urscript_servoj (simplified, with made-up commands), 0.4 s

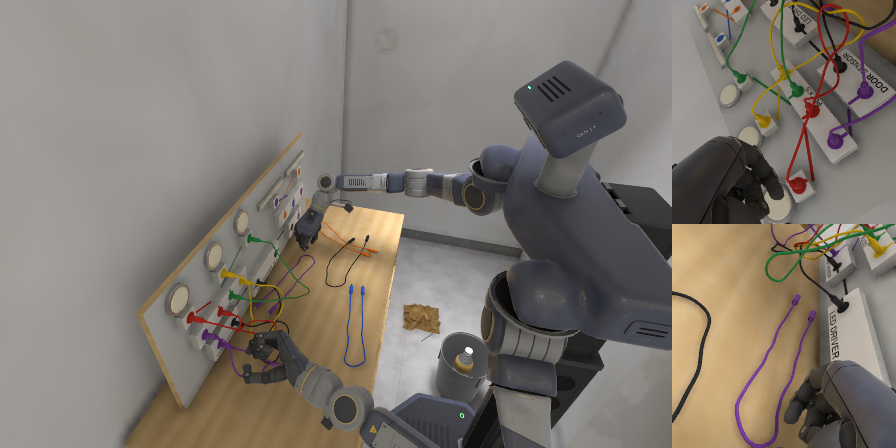R joints 50 67 -82 47 105 -67 -90, 588 -323 45, 13 -4 -99, 29 96 0, 10, tips 17 29 106, 18 66 108, 7 43 74, -10 40 66, -21 39 60. L joints 90 53 -105 110 0 -4 -39, 556 257 236, 96 26 -3, -26 96 1, 11, tips 17 -29 107, 18 -66 108, 6 -43 75, -10 -40 67, -21 -39 60. Torso joints 638. Base. Camera 302 626 878, 16 -79 -59, -98 -21 2
right: servoj([0.8688, 1.1659, -1.4261, 0.8176, 1.8256, -1.1702, -1.5636])
right: rq_move(227)
right: set_thumb([0.017, 0.029, 0.106])
right: set_index([0.018, 0.066, 0.108])
right: set_middle([0.007, 0.043, 0.074])
right: set_ring([-0.010, 0.040, 0.066])
right: set_little([-0.021, 0.039, 0.060])
left: servoj([1.5757, 0.9205, -1.8316, 1.9264, 0.0036, -0.0702, -0.6826])
left: rq_move(226)
left: set_thumb([0.017, -0.029, 0.107])
left: set_index([0.018, -0.066, 0.108])
left: set_middle([0.006, -0.043, 0.075])
left: set_ring([-0.010, -0.040, 0.067])
left: set_little([-0.021, -0.039, 0.060])
set_torso([0.638])
set_base([0.000, 0.000, 0.0000])

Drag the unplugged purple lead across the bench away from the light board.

right: servoj([0.8249, 1.1030, -1.4067, 0.7203, 1.8121, -1.1396, -1.6493])
right: rq_move(226)
right: set_index([0.018, 0.065, 0.108])
left: set_thumb([0.017, -0.028, 0.107])
left: set_index([0.017, -0.066, 0.108])
